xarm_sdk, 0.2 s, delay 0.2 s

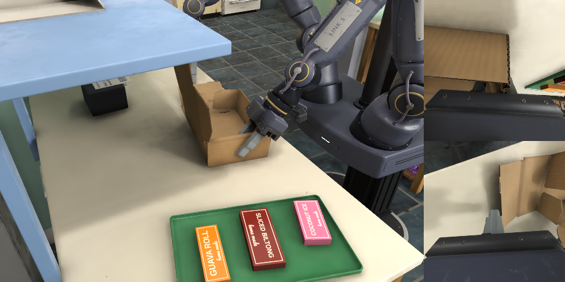R 471 -281 41, 18 35 -92, 11 92 38, 0. L 498 113 37, 62 -10 -78, 14 99 -2, 28. Base. Camera 830 719 542, -32 -75 -58, -92 40 -1
right.set_servo_cartesian([470.7, -280.9, 40.7, 157.7, 7.4, 169.9])
right.set_gripper_position(0)
left.set_servo_cartesian([497.9, 113.1, 37.5, -178.4, 38.9, 173.2])
left.set_gripper_position(219)
base.move(0.0, 0.0, 0.0)

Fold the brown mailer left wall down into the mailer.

right.set_servo_cartesian([470.6, -280.7, 41.7, 157.7, 7.4, 169.9])
right.set_gripper_position(4)
left.set_servo_cartesian([499.5, 117.2, 34.2, -179.3, 37.1, 172.7])
left.set_gripper_position(142)
